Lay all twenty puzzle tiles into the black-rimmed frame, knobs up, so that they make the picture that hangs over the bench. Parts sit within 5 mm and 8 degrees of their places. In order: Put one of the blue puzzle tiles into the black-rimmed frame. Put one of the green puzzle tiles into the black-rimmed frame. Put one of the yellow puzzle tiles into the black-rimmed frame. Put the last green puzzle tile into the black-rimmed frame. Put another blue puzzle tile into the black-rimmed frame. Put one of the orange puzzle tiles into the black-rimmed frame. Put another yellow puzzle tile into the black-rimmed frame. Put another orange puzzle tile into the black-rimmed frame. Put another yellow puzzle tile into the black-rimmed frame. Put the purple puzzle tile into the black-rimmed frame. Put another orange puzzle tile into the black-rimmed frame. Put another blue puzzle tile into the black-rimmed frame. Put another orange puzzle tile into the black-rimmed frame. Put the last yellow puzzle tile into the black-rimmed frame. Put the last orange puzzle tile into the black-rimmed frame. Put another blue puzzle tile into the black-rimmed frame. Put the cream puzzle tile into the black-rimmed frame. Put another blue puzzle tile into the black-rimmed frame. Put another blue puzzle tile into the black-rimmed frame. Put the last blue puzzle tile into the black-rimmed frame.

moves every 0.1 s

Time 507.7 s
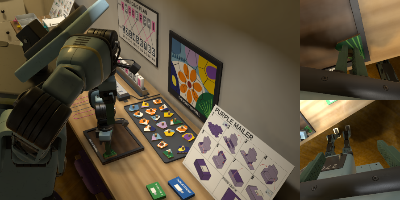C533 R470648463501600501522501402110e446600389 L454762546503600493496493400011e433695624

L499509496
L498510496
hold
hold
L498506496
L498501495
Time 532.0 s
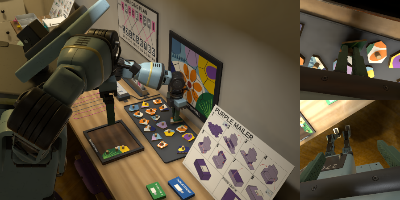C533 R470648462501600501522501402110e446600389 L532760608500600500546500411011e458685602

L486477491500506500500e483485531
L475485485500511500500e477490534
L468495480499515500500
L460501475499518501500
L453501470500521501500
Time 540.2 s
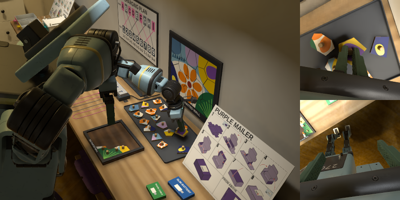C533 R470648462501600501522501402110e446600389 L536754575526596496484500401011e454683610

L448501486500470500500
L446501486500468500500
L443500485500466501500
L441501485499465501500
L441501485499465500500e489510506
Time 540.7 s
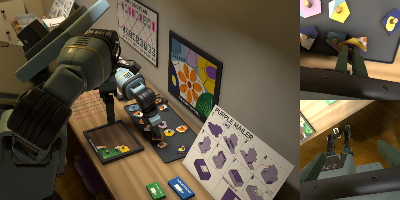C533 R470648462501600501522501402110e446600389 L506754567524597511543499410011e443687619

L443501485500467500500
L447501486500469501500
L457502488500474501500
L471504492500483501500
L484504495500491501500
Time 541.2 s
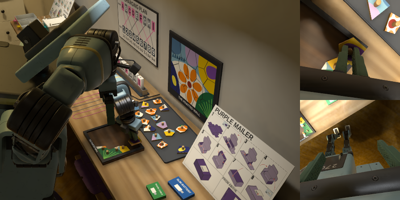C533 R470648462501600501522501402110e446600389 L481755561515597520581499442011e440694619

L494502498500496500500
hold
hold
L500506501499501501500
L500512501
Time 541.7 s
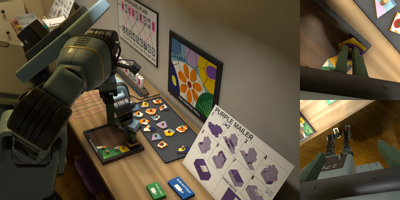C533 R470648462501600501522501402110e446600389 L479756561514597520583499444011e439696619

L500514501e498502500
L501511500
L502507498
L502505496
L503503498
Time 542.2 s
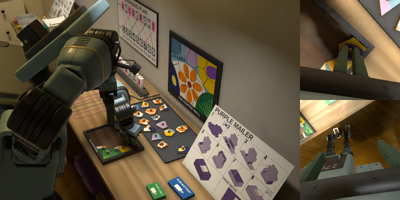C533 R470648462501600501522501402110e446600389 L480761560514597520583500444011e439697618

L502502501
hold
L501501500
hold
hold
L501501500500500500510
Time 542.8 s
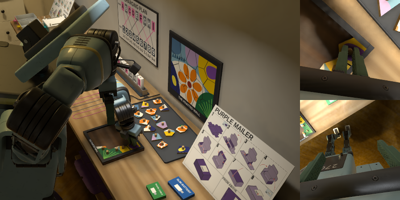C533 R470648462501600501522501402110e446600389 L480762560514597520583500444011e439697618

hold
hold
hold
L500495500
L500486500
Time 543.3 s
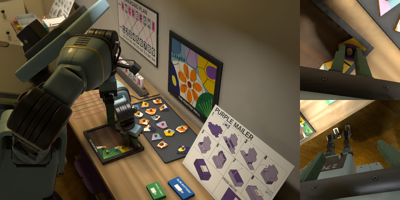C533 R470648462501600501522501402110e446600389 L480761560514597520583500444021e439697618

L503482502
L509485505
L520491512
L533495519e506489501
L543498524500499500500e508489499
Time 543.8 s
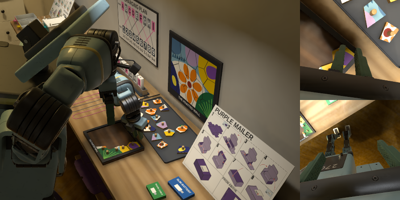C533 R470648462501600501522501402110e446600389 L489755565514597520583500444021e441692619

L548500527500499500500e510491496
L551500528500499500500e512493492
L552499528500499499500e515493489
L552499528500499499500
L551500529501499499500
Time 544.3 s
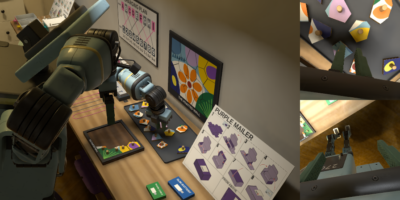C533 R470648462501600501522501402110e446600389 L517755580513597520584500446021e448688614

L550500528
L547499525
L537503520500499499500
L525512513
L514513507
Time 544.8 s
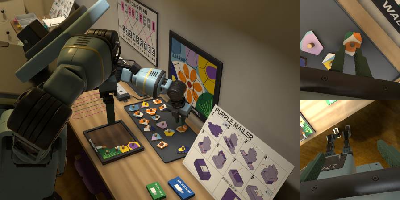C533 R470648462501600501522501402110e446600389 L538757592513597521585500447021e458688601

L506508503
hold
hold
hold
hold
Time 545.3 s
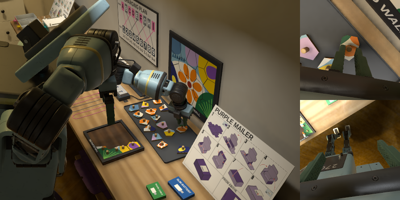C533 R470648462501600501522501402110e446600389 L540759593514597521585499447021e459689599

L500505500
L499510500
L499512500
L500511500
hold
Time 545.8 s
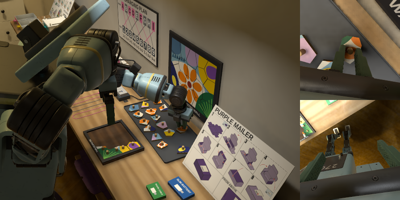C533 R470648462501600501522501402110e446600389 L540764593514597521585499447021e459691598

hold
L500500500
hold
L500501500500500500493
hold
L500500500500500500494
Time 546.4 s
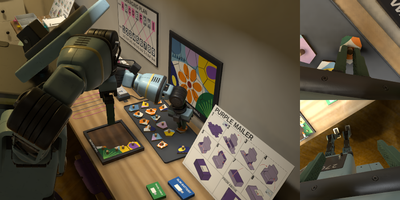C533 R470648462501600501522501402110e446600389 L540764593514597521585499447014e459691597

hold
L500500500500500500496
hold
L500498500500500500496
L500491500e501492503
L500483500500501500500e500488508
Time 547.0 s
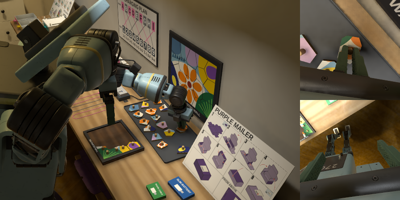C533 R470648462501600501522501402110e446600389 L540763593514597521585499447011e459690598

L496476498500506500500
L489478496500512501500
L482483493500523500500
L472494490500534501500
L466501488500541501500
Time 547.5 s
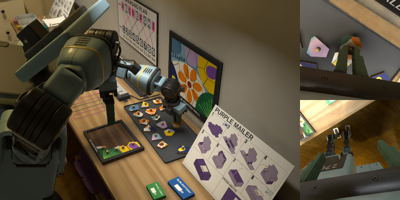C533 R470648462501600501522501402110e446600389 L532753590520597516563500422011e451686612

L464501486500545500500e469495534
L463501485500546500500
L462501485500546501500
L462502485500547501500
L463501485499547501500
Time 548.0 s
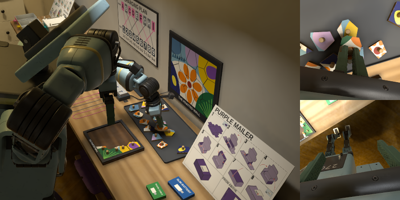C533 R470648462501600501522501402110e446600389 L512753582526596496482501402011e435684627

L463501485499547501500e479492515
L463501485500546501500e483491512
L463500486500546501500e486494510
L462501485500547501500e488496508
L462501485500547500500e491496506
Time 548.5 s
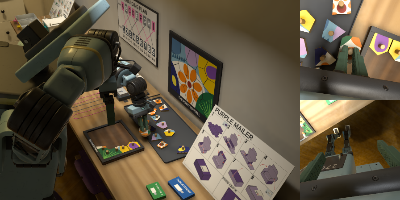C533 R470648462501600501522501402110e446600389 L491754574513597478413500450011e426680634

L464499486500546500500
L463500486500546501500
L463500485500547501500
L463501485500546501500
L464501486500545501500e506499497
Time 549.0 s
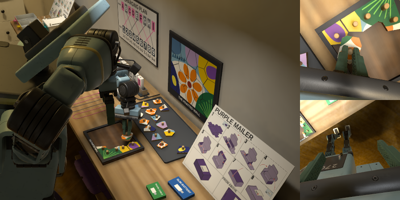C533 R470648462501600501522501402110e446600389 L471754567491597476406500534011e425680634

L466500487500543500500e508498496
L469500488500539500500e509500495
L477503491500528501500e508502496
L487503495500517501500
L494502498500508500500
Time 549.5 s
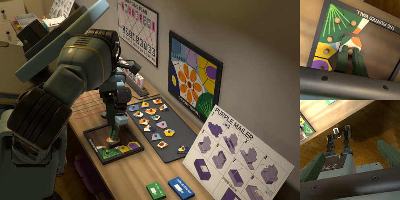C533 R470648462501600501522501402110e446600389 L457754561478596485442500582011e429680632

hold
L500500500500500500500
hold
L500501500
L500507500
L500512500499500501500
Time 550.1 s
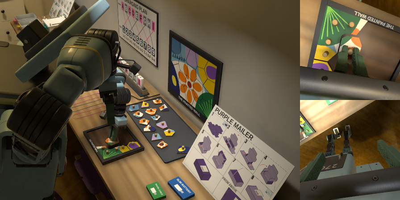C533 R470648462501600501522501402110e446600389 L456756561478596485444500583011e429681632

L500513500
L500511500500500500500
L500508498
L500504496
L499503497
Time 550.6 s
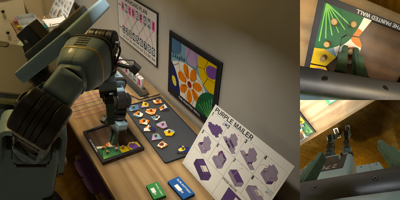C533 R470648462501600501522501402110e446600389 L456761560478596485444500583011e430683631

L499502499
L499502499
hold
hold
L500500500500500500510
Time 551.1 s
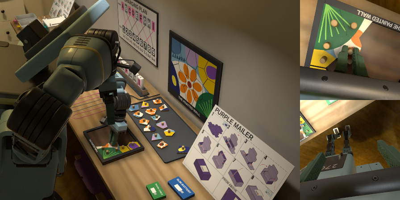C533 R470648462501600501522501402110e446600389 L456762560478596485444500583011e430684631

hold
hold
hold
L500499500
L500492500
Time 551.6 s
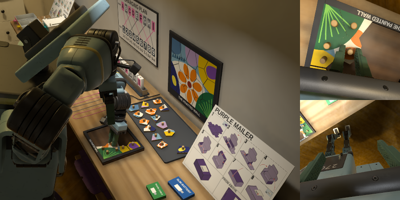C533 R470648462501600501522501402110e446600389 L456761560478596485444500583021e430684631

L501485500
L507485503
L515490506501500499500
L530495512502499497500
L544498517503498495500
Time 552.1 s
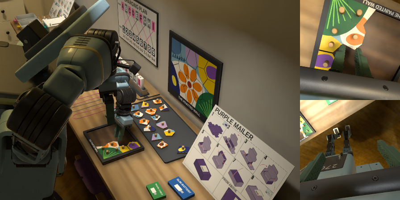C533 R470648462501600501522501402110e446600389 L466756564481597487443500582021e431681631

L553499520503498495500e517493492
L557500521504498495500e520494489
L559500522504498494500e520497486
L559499522504498494500e520498485
L558499522504498494500e522498483
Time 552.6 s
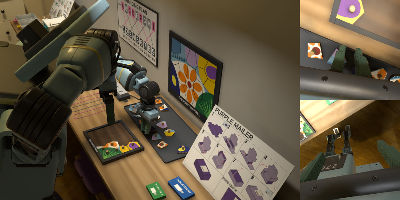C533 R470648462501600501522501402110e446600389 L497755575491599493440500580021e441678624

L558500522504498494500e523500480
L555499521504499494500e523500478
L548502519504499495500e521501477
L536509514503499496500e517505480
L523514508502499497500
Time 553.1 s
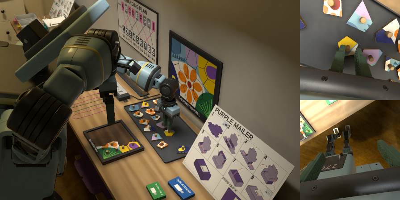C533 R470648462501600501522501402110e446600389 L522757585499600498439500579021e453679613

L509512503
L503504501
hold
hold
L499505500
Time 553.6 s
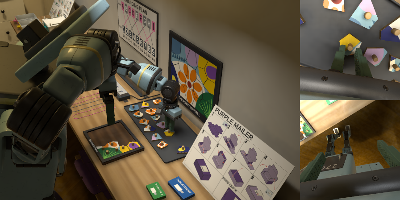C533 R470648462501600501522501402110e446600389 L523759585500600499438501579021e454681610

L499510500
L500512500
L500511500
L500507499
hold
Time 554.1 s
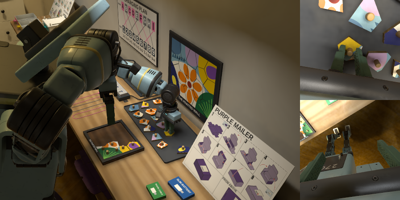C533 R470648462501600501522501402110e446600389 L523765585500600499438500579021e454684609

hold
hold
L500500500500500500493
hold
L500500500500500500494
hold
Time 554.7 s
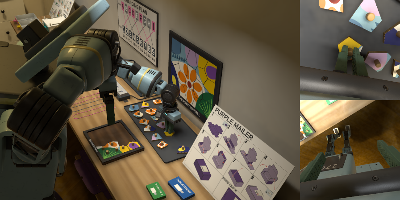C533 R470648462501600501522501402110e446600389 L523765585500600499438500579011e454684609

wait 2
L500495500500500500496
L500487500
L496479499500497500500
L489477496500493500500
L477482492500485500500
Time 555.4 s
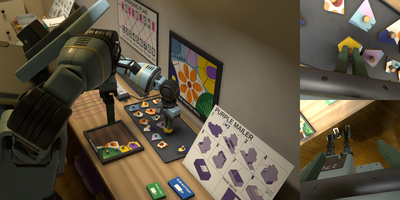C533 R470648462501600501522501402110e446600389 L521757584500600499434501575011e452680613

L463491486500475500500e481492523
L451499482500468501500e475503524
L446501480500465501500e472511522
L443501479500463501500
L442500478500461500500
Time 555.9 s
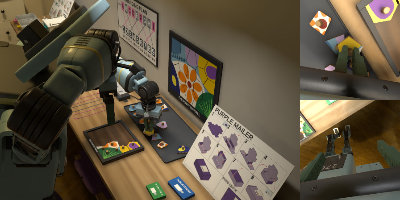C533 R470648462501600501522501402110e446600389 L496754575500600500404500527011e439681625

L443501478499461500500
L447501480499464501500
L456502484499471501500
L469504488500480501500
L483504493500488501500e497502501
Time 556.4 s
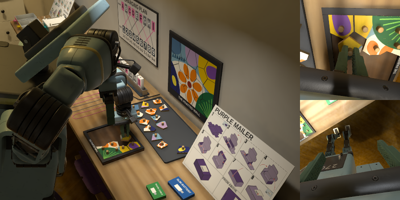C533 R470648462501600501522501402110e446600389 L470755566500600499405500470011e429686630

L494502497500495500500
hold
hold
hold
L500506500
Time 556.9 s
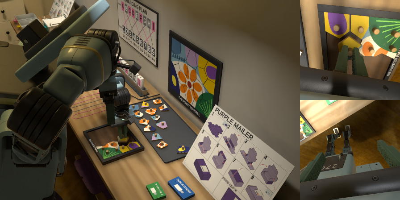C533 R470648462501600501522501402110e446600389 L469756565500600499406500465011e429686630

L500512500
L500514500
L501512500
L499508498
L498504496
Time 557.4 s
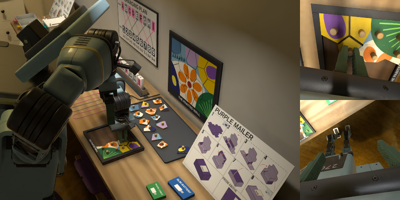C533 R470648462501600501522501402110e446600389 L468762564500600499406500466011e429688629

L499502496
L501502497
hold
L500501499
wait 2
L500501499500500500510
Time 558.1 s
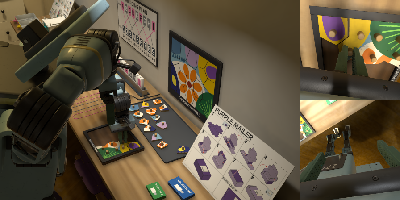C533 R470648462501600501522501402110e446600389 L468762564500600499406500465011e430689628

hold
hold
hold
L500495500
L500487500
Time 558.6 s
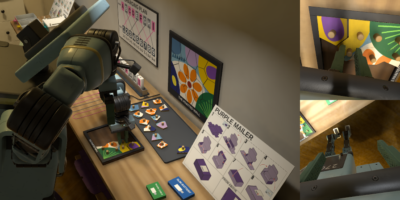C533 R470648462501600501522501402110e446600389 L468762563500600499406500465021e430689628

L502482504
L505484511500499501500
L511489523501498501500
L519495538502498501500
L524499550503497501500
